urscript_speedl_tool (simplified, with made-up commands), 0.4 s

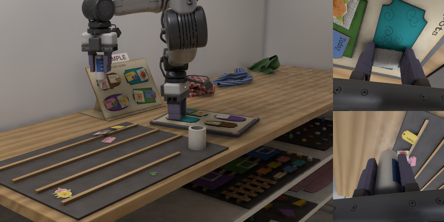R -197 257 1446, 0 100 0, 98 0 -22, 31. L 34 413 1490, 3 100 -2, -33 -1 -94, 44. Base. Camera 441, 0 26 97, 100 0 0

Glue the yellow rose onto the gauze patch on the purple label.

right: speedl(in_tool([0.000, 0.000, 0.000, 0.00, 0.00, 0.00]), a=5)
right: rq_move(179)
left: speedl(in_tool([0.000, 0.001, -0.011, 0.00, 0.00, 0.00]), a=5)
left: rq_move(102)
set_base([0.000, 0.000, 0.000])
